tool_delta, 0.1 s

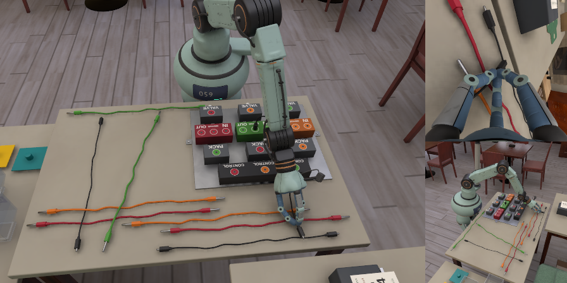R 261 863 430, 22 65 -73, -73 -38 -56, 0, tips 0 -5 148, 5 4 148, -7 7 148. Base. Camera 884, 1 76 65, 100 -1 0

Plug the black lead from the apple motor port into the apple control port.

R508505492500500500501t500509496i489492494m510491494 B500500500
